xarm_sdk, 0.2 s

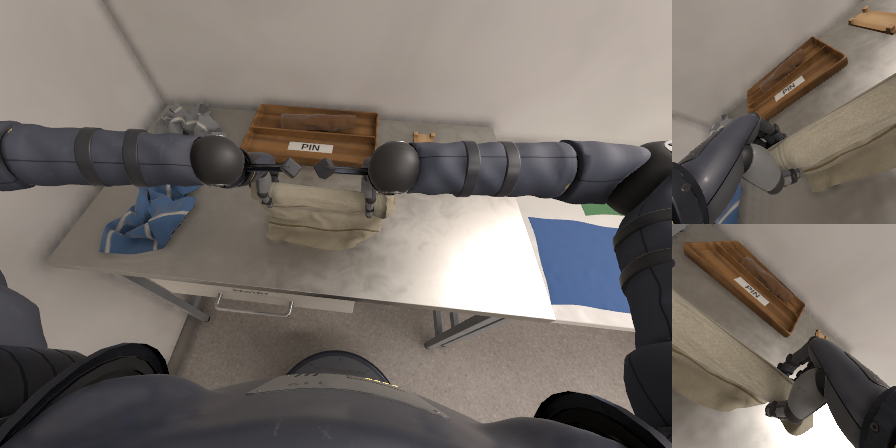R 493 -30 1006, 0 0 -100, 100 4 0, 36, tips 14 4 124, 24 55 127, 9 54 128, -13 55 122, -27 54 109. L 485 193 1005, 0 0 -100, -100 -4 0, 29, tips 18 -19 124, 21 -63 126, 4 -63 127, -12 -63 122, -27 -55 110. Base. Head 6 57. Camera 120 7 1466, 54 5 -84, 10 -100 0
right.set_servo_cartesian([493.2, -29.8, 1006.0, -179.9, 0.0, 92.0])
right.set_gripper_position(316)
right.move_thumb(14.2, 3.9, 124.3)
right.move_index(24.0, 55.1, 127.1)
right.move_middle(9.1, 53.9, 128.4)
right.move_ring(-12.7, 55.0, 122.1)
right.move_little(-27.1, 53.8, 108.5)
left.set_servo_cartesian([484.8, 192.9, 1004.5, 180.0, -0.1, -88.0])
left.set_gripper_position(259)
left.move_thumb(17.6, -18.9, 124.1)
left.move_index(21.3, -63.4, 126.1)
left.move_middle(4.1, -62.9, 127.0)
left.move_ring(-12.1, -63.1, 121.7)
left.move_little(-27.5, -55.2, 109.6)
base.move(0.0, 0.0, 0.0)
head.move(5.6, 57.3)

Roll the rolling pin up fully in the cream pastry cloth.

right.set_servo_cartesian([509.5, -31.1, 987.9, -179.9, -0.1, 91.8])
right.set_gripper_position(184)
right.move_thumb(17.8, 51.7, 114.3)
right.move_index(18.2, 30.6, 116.2)
right.move_middle(5.0, 37.9, 120.2)
right.move_ring(-12.2, 50.9, 120.3)
right.move_little(-27.3, 53.1, 108.3)
left.set_servo_cartesian([501.1, 193.6, 987.3, 180.2, 0.1, -87.8])
left.set_gripper_position(128)
left.move_thumb(18.1, -52.8, 114.2)
left.move_index(20.1, -43.5, 119.1)
left.move_middle(4.6, -49.1, 120.9)
left.move_ring(-12.0, -59.7, 120.5)
head.move(5.6, 57.2)
